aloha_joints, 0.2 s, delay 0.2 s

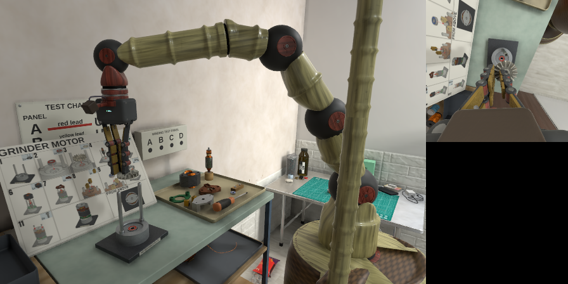R joints -54 25 2 71 0 81 116, 422 527 220, 0 -1 -100, -89 -46 0, 11. Torso joints 61. Camera -244 781 440, 74 -64 -22, -65 -76 0
[-0.934, 0.442, 0.040, 1.240, -0.007, 1.417, 2.033, 0.08, 0.061]

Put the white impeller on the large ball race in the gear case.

[-0.931, 0.429, 0.098, 1.319, 0.001, 1.291, 2.028, 0.06, 0.061]
